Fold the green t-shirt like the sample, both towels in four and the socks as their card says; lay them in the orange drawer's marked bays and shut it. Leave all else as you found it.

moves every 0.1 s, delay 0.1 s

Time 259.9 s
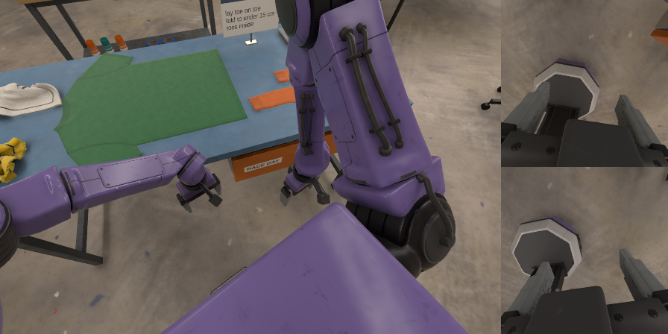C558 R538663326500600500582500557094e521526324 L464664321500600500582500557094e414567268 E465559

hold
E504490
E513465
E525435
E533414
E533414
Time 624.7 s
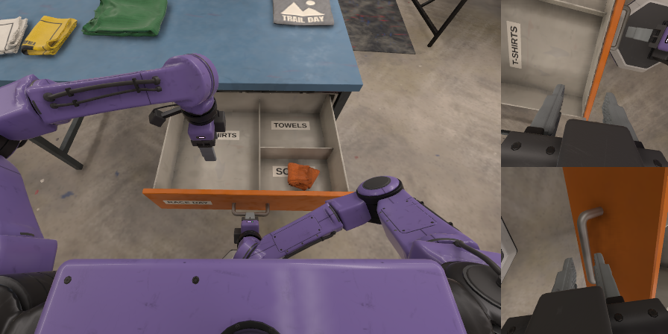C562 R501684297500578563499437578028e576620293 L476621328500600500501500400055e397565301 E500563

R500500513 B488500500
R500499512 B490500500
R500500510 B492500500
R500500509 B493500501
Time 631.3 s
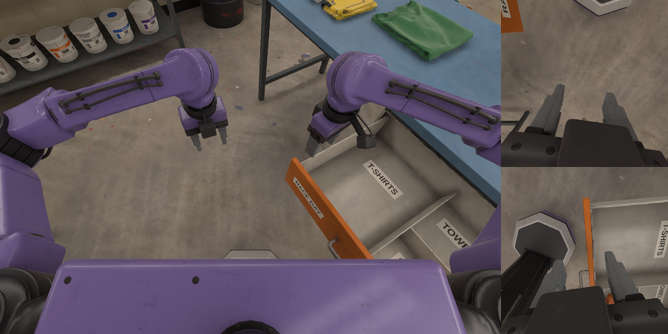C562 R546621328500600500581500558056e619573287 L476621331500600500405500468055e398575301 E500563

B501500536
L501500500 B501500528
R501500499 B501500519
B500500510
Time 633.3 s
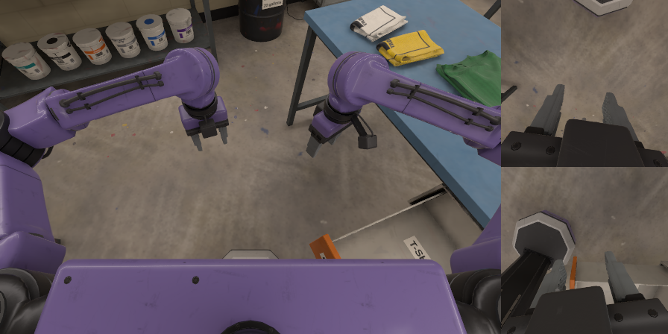C562 R546621328500600500581500558056e619573287 L476621331500600500405500468055e398575302 E500563

B577500501
B577500501
B576500500
B574500500
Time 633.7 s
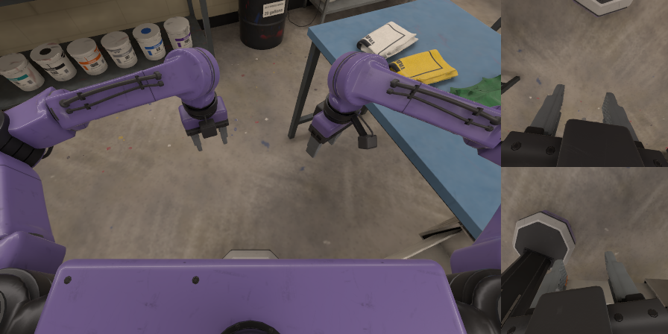C562 R546621328500600500581500558056e619573287 L476621331500600500405500468055e398575301 E500563

B572500501
B570500501
B566500500
B562500500
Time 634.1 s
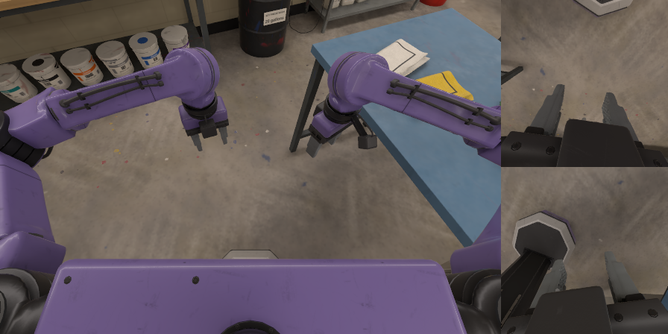C562 R546621328500600500581500558056e619573286 L476621331500600500405500468055e398575301 E500563

B558500500
B553500501
B547500500
B541500500
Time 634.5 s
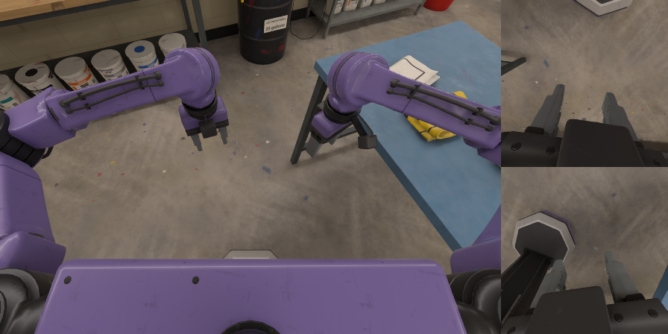C563 R546621328500600500581500558056e619573286 L476621331500600500405500468055e398575301 E500563

B535500500
B528500501
B521500500
B514500500
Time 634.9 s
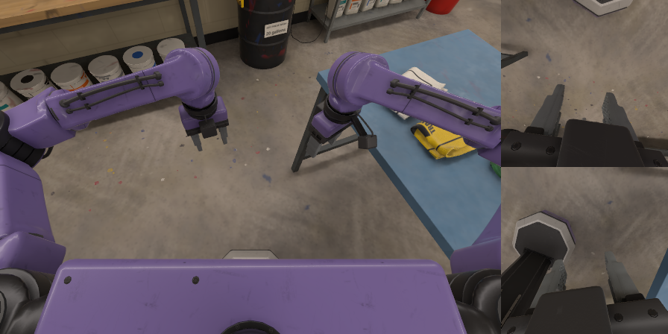C563 R546621328500600500581500558056e619573286 L476621331500600500405500468055e398575301 E500563

B508500500
B506500496
B511500488
B520500476
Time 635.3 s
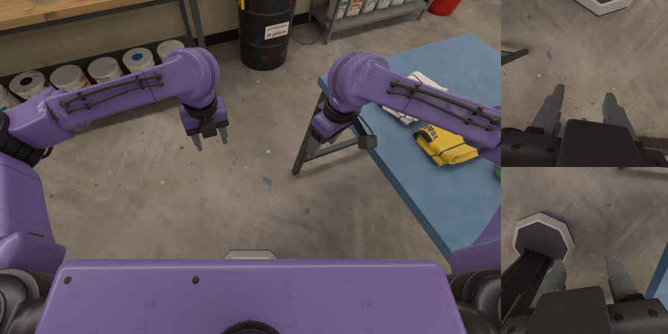C562 R546621328500600500581500558056e619573287 L476621331500600500405500468055e398575301 E500563

R501501503500501500500 B531499465
R502502504 L502502504 B541498455
B549498447
B556497440
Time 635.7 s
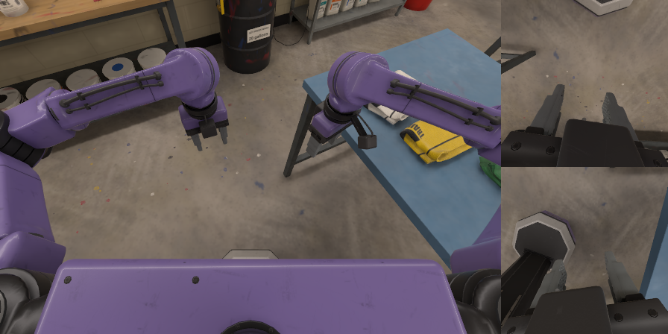C562 R547621328500600500582500558056e620573287 L476621332500600500405500468055e399575302 E500563

B563496432
R501500500 B568496427
R502501501 L502500502 B570495425
B571495422
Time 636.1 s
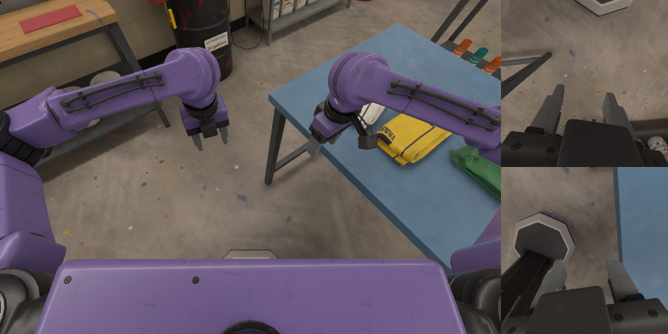C562 R547621328500600500582500558056e620573287 L476621332500600500405500468055e399575302 E500563

B572495422
B570495426
B567495428
B562496433
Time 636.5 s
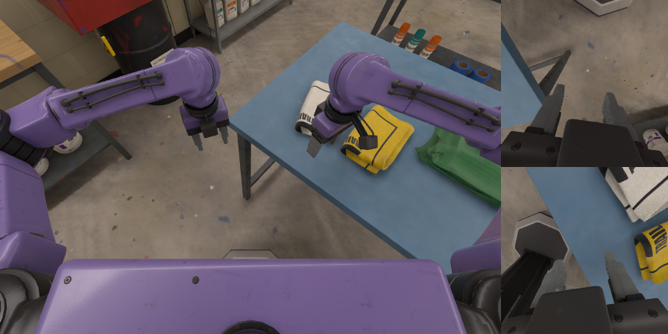C562 R547621328500600500582500558056e620573286 L476621331500600500405500468055e399575301 E500563

B556497441
B549497448
R499499498 B541498456
B531498467
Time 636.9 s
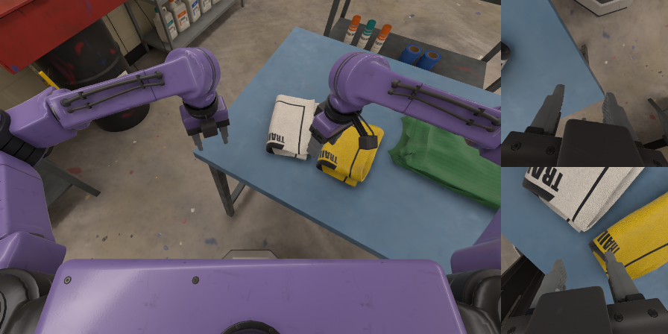C563 R547621328500600500582500558056e619573285 L476621331500600500405500468055e399575301 E500563

L499500498 B520499479
L498499497 B510499490
R498498497
hold
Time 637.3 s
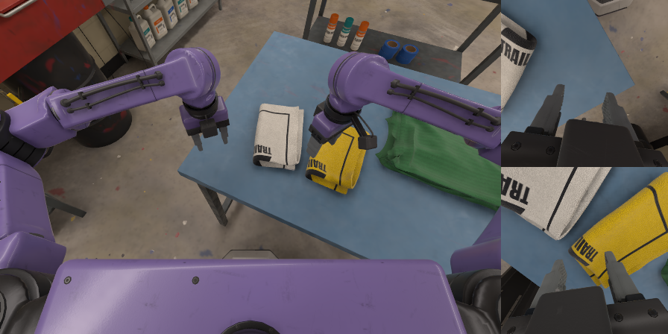C563 R546621328500600500582500558056e619573285 L476621331500600500405499468055e398575301 E500563

hold
hold
hold
hold
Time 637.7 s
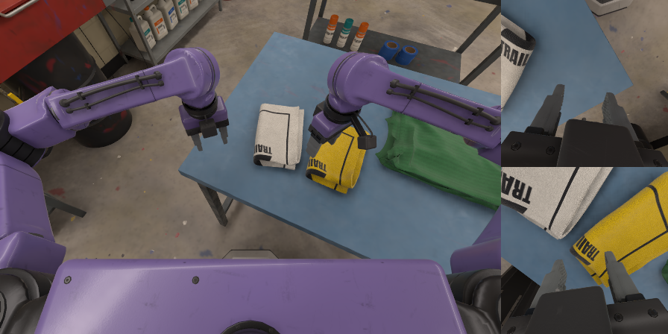C562 R546621328500600500582500558056e619573287 L476621331500600500405500468055e398575301 E500563

hold
R501502503500507498500 L507502505500503498500 B500500500
R504504507500513496500 L514504512500506496500
R505506510500518495500 L520506516500508495500
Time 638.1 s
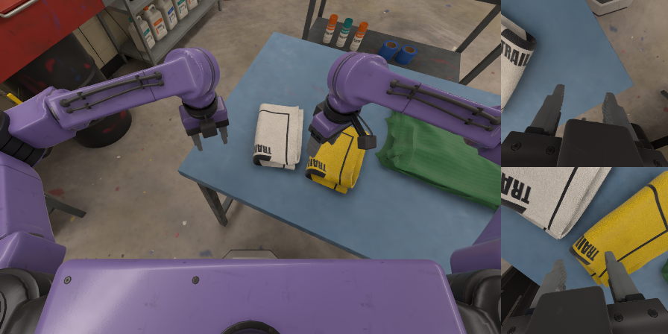C562 R546621328500600500583499556056e619573287 L477621332500600500405500469055e399576302 E500563

R505506510501519494500 L521507518501508495500
R505506509501519494500 L522506517501509494500
R505506509501519494500e493498508 L521506516501509494500e515516506
R505506509501519495500e493498507 L521506516501509494500
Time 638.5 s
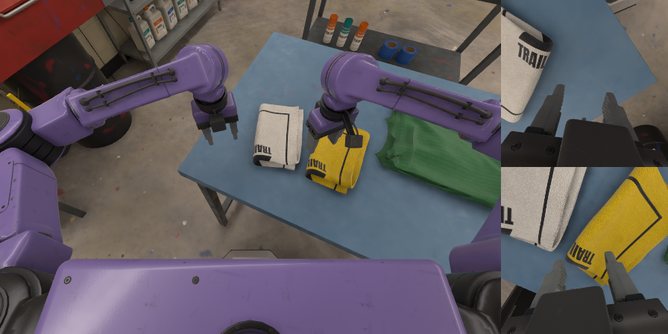C562 R548623331507600500593493536056e617571289 L484624337506600500403506478055e404579304 E500563

R505506509500519495500e492498509 L521507517501508494503
R505506509501519494500e492497509 L522506517501508494500
R505506509500519494500 L521506517501508494500
R505506509501519494500 L521506516501509494500
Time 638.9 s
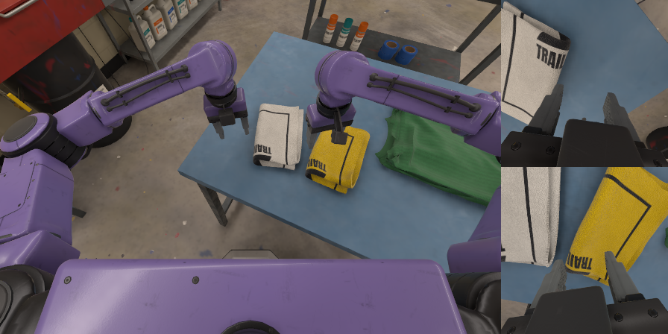C562 R550625335514599498598487514056e614570292 L491626343513599499401513489058e410584306 E500563

R505506509501519495500 L521506517501509494500
R505506509501519494500 L521506517502509494500
R505506509500519494503 L521506517502508494500
R505505509500519494500e490497508 L521506516501508494500e520511503
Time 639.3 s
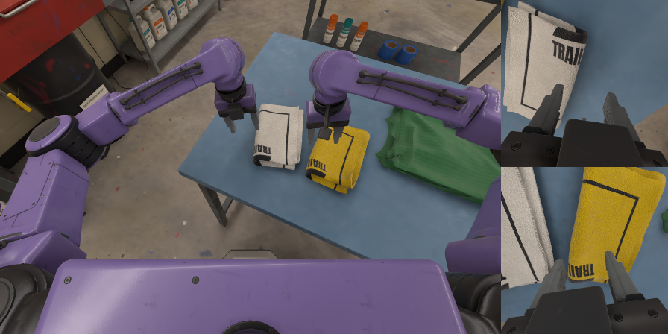C562 R552628338520598495597480491056e611568295 L499628349520598498402520500058e416587308 E500563

R504505509501519495500 L521506516501508494500e522511503
R504506508501519495500 L521506516501508494500e522510503
R504506508501518495500 L520505516501508495500e521507502
R503504505501512496500 L514504511501506496500
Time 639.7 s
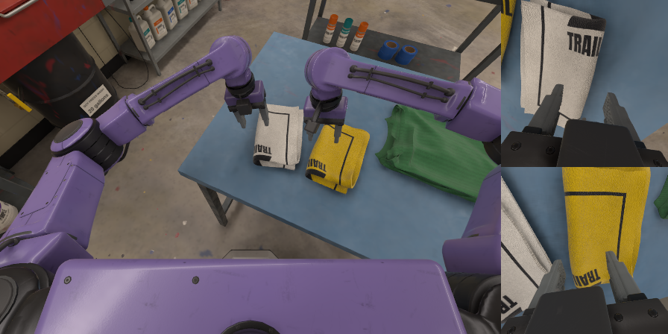C562 R553630341525596490591473468059e608567298 L506630355526596496404526510058e424591309 E500563

R501501503500506498500
hold
hold
R500500499
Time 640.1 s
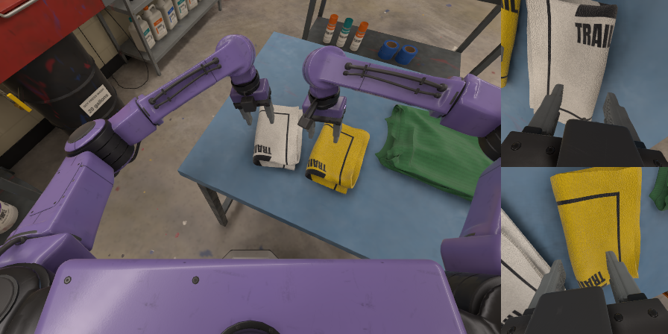C562 R554631342527595487586470458059e606566299 L510631358529596495406530515058e428592310 E500563

R500502500 L500501500
R502509499 L501508500500499500500
R503518498500501500500 L503517500
R504524496 L504524500500498500500
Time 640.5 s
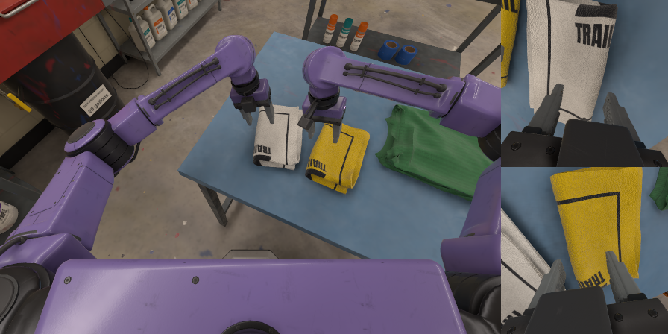C562 R554632342527596487586470459059e606567299 L510632358529596496406530515058e428592310 E500563

R504526496500502500500 L504526500
R504521497e503513498 L504522500e503511496
R503516498 L503516500e505510497
R503511498 L503512500
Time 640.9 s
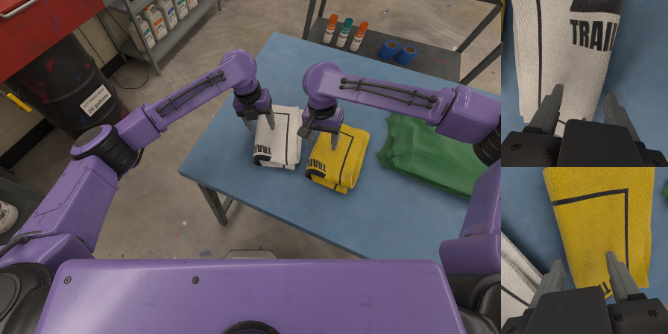C562 R556640341527595486585470457059e606570299 L511640358529596496405530513058e429596309 E500563

R502510498 L503509500
R502507499 L502507500
R501504499500500500492 L501503499500500500493
L501501500
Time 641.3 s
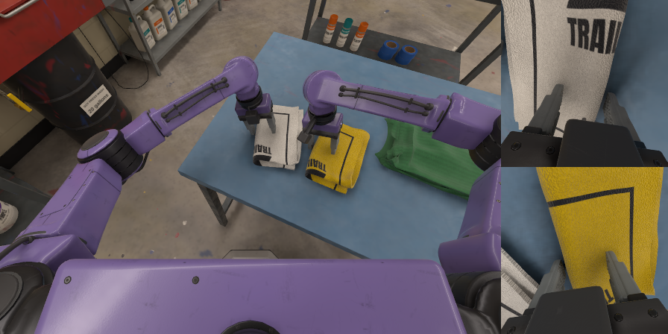C562 R557644341526595486585470457059e607573298 L512644358529596496405530513058e430598308 E500563

R501500499500500500492 L502500499500500500493
R502500499 L503500499
R503500499500500500493 L503500499500500500492
R503500499 L503500500
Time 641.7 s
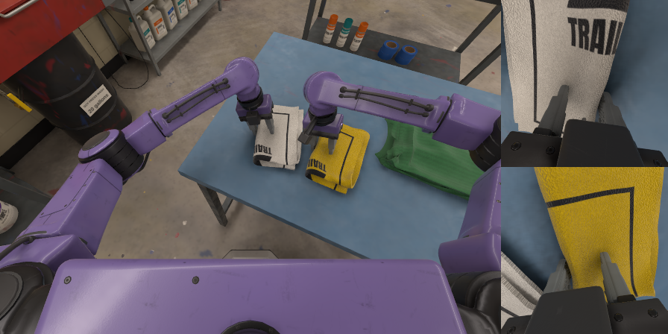C562 R557644341526595486585470457044e607573298 L513644358529596496405530513044e431598308 E500563

R503500498500500500492 L503500500500500500493
R503500498 L503500500
R503500498500500500493 L503501499500500500493
R503500499 L503501499
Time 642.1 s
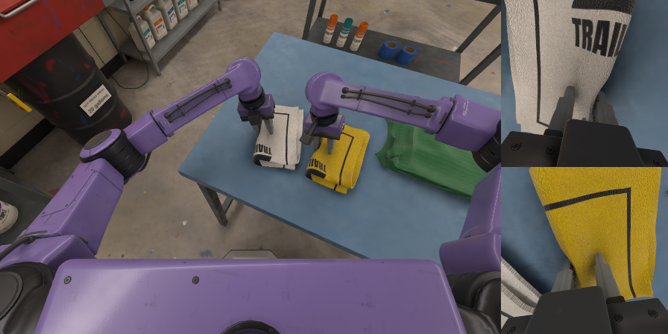C562 R558644340526595486585470457029e608573297 L514644358529596496405530513029e432598308 E500563

R503501499500500500493 L503501499500500500492
R503501499 L503501500
L503501500
R502501499
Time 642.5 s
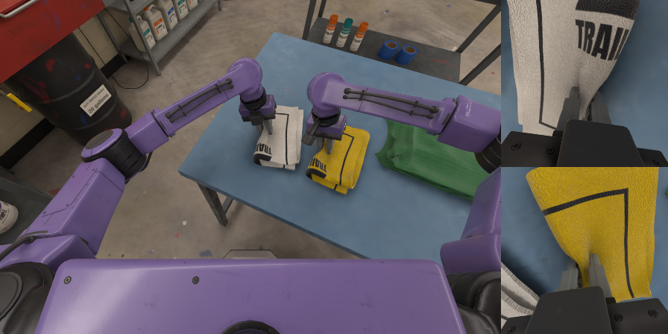C562 R559644340526595486585470457016e609573297 L515644357529595496405530513017e432598309 E500563

hold
L501501500500500500496
R500500500500500500492 L501501500500500500490
R500500500500500500492 L501501499500500500492
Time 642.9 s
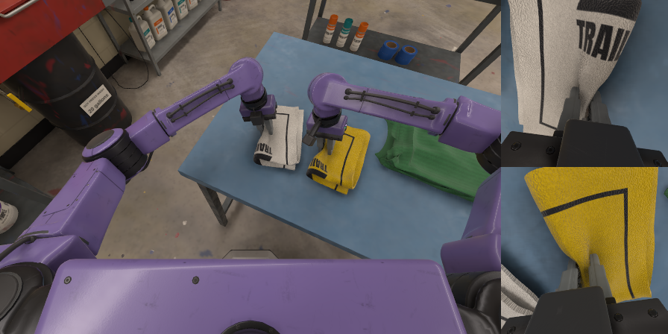C562 R559644339526595486585470457016e609573297 L515644357529596496405530513016e433598309 E500563

R500501500500500500494 L500502499500500500494
R500502500500500500494 L500502499500500500494
R500501500500500500495 L500502500500500500494
R501501500500500500495
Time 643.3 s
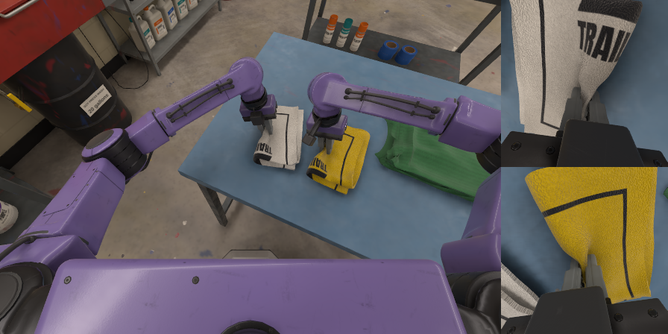C562 R559644340526596487585470457010e609573297 L515644357530595497405530513012e432597309 E500563

R501501500500500500495
hold
R500502499
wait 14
R501500500 L500501500
R502493499 L501494499
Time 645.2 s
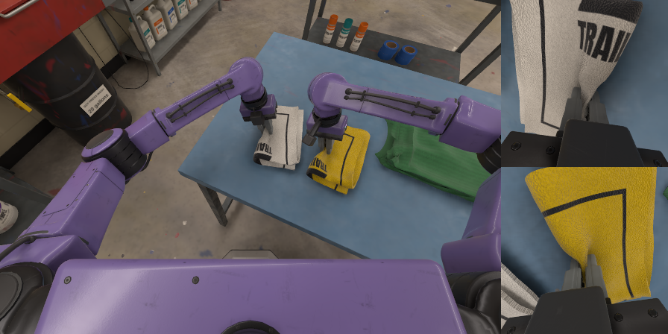C562 R559644340527596487585470457010e609573297 L515644358530595497406530513012e432598309 E500563

R504485498e505495496 L502485499e502495503
R505479497 L503478499e503492504
R506475497 L504474499
R509471495 L507471499
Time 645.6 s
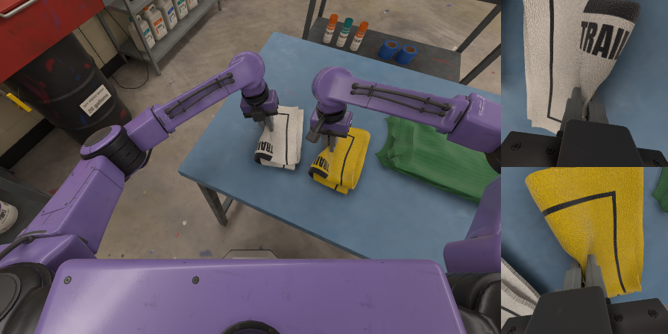C562 R561639339526596487585471457009e611571295 L516639357529596496405530513011e432596309 E500563

R514467493 L510468499
R518465491 L513465498e512482507
R519465489 L513464497e511482506
R516465486 L508464494e506483505
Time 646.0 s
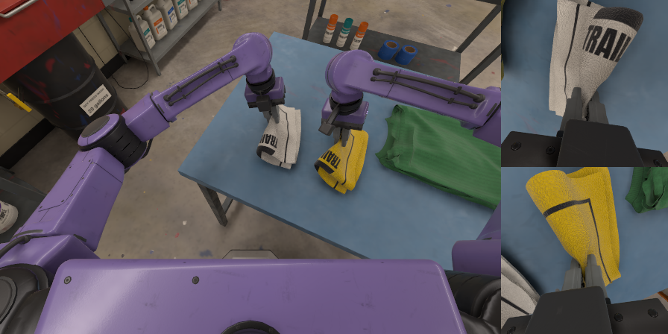C562 R566627336526596487585471457009e615565291 L520628357529596496405530513011e435590311 E500563

R511464483 L501465490e498484504
R508464481 L496464488
R507464480e509485484 L493464487
R508464480e509485483 L494464486
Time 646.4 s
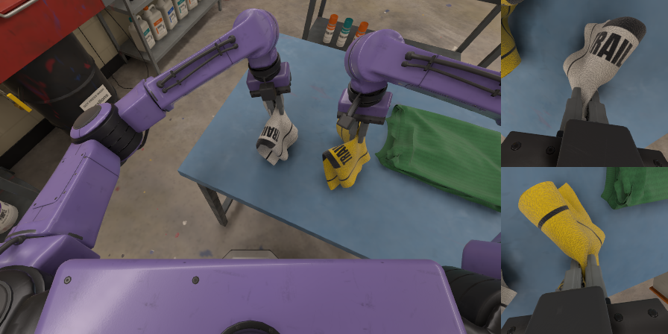C562 R570615330526596487585471457009e619559285 L520615353530595497405530513011e435584313 E500563

R508466481e508487484 L495467487
R506477487 L497477491
R503489493 L498488495
R500497498
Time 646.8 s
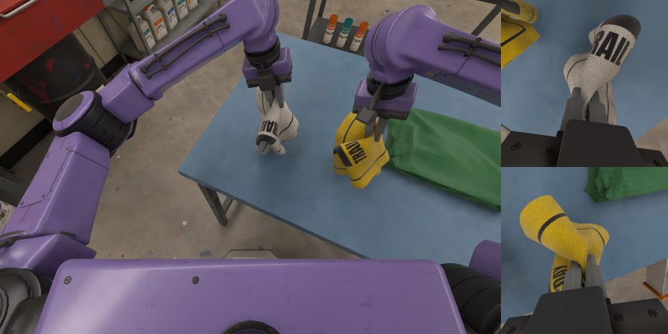C562 R572605325526596487585471457009e622555279 L518605350530595497405530513011e432578314 E500563

L500500501499500500500
hold
hold
hold
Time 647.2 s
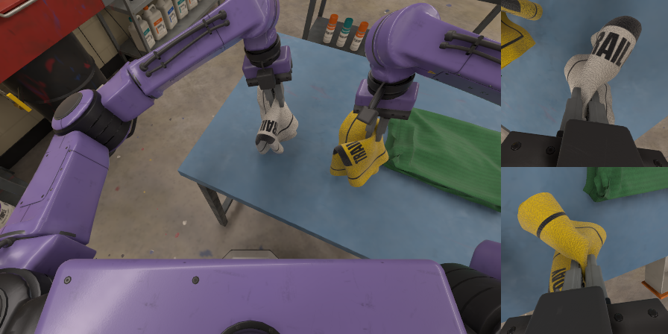C562 R572604324526596487585470457009e623554279 L519604349529596496405530513011e432577313 E500563

R500500500
hold
hold
hold
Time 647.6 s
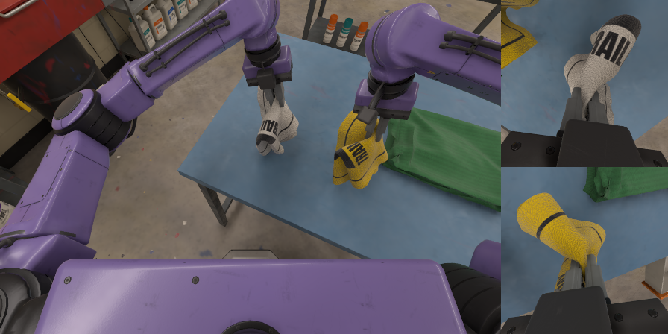C562 R572604325526596487585471457009e623554279 L519604349529596496405530513011e432577313 E500563

hold
hold
hold
hold
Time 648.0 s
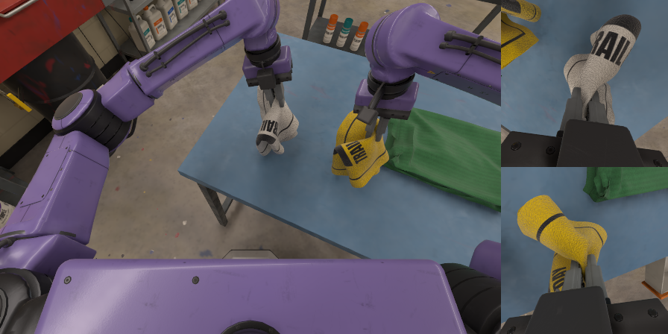C562 R572604325526596487585471457009e623554279 L519604349529596496405530513011e432577314 E500563

hold
R494498502 L488498498500501501500
R488496505501501501500 L477496496501502501500
R483495508501502502500 L467495495501503502500e474499496
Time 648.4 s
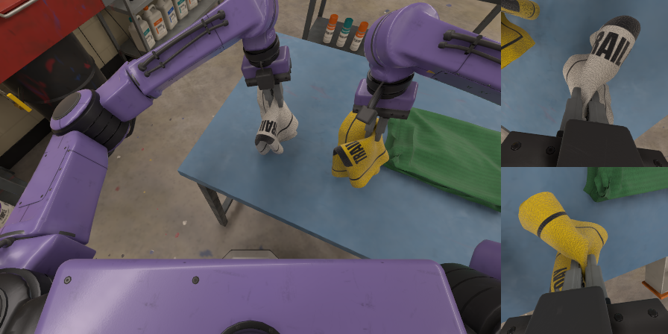C562 R571604325526596487585471457009e622554279 L517604349529596496405529513011e431577313 E500563

R481494508501502502500 L465495495500504502500e474499495
R482495508501502502500 L465495495500504503500e475500494
R483495508501502502500 L466495495
R483495508502503502500 L466495495500503503500
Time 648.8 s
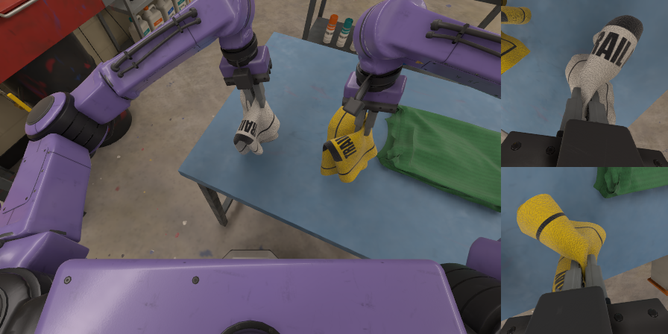C562 R565603328524596487585473454009e619552283 L505603348527596496405527518011e422577312 E500563

R482494508 L466495495500503503500
R482494508502503502500 L466495495500504503500
R482495508e490498510 L466495495500504502500e477497490
R483495508501503502500e490500510 L466495495500504502500e478498489
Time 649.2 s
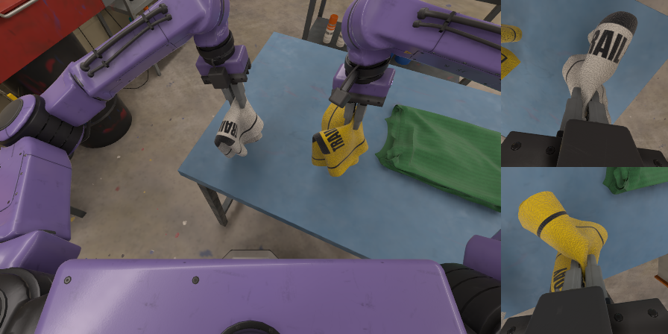C562 R559601331521597488584476451009e615550287 L493601346524597496405524521011e413576309 E500563

R483495508501502502500 L466495495500503502500e477498489
R482495508501502502500 L466495495500503503500e477497488
R482495507502502502500 L466494495500503503500
R482495507502503502500 L466494495500504503500
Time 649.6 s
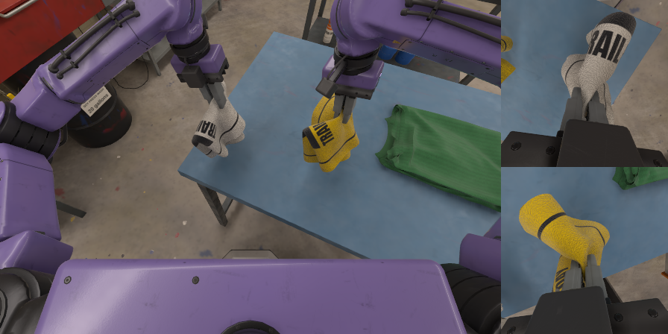C562 R553599334519598489583478449009e611549291 L481599344521598495406521525011e404575305 E500563

R483495508502503503500 L466495495500504502500
R483495508 L467495495500504502500
R483495508501502502500 L467495495500503502500
R482494508501502502500 L466495496501503503500e481496485
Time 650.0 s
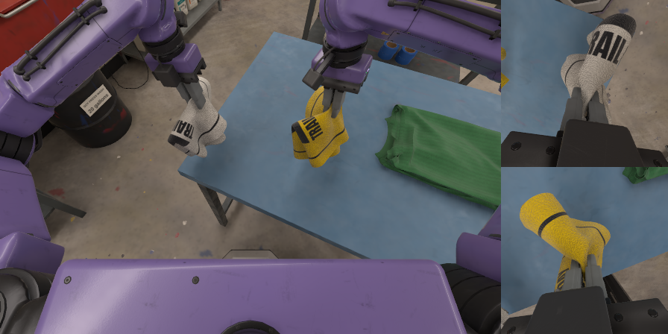C562 R547597337516598490582481447009e607548294 L469597343518598495406519529011e396573300 E500563

R482494508502503502500 L466495496501503503500e481498484
R482495508502503502500 L466495495500503502500e482497484
R484495508502503502500 L469495495500503502500e484496485
R489497505e493500505 L478496496e489498490
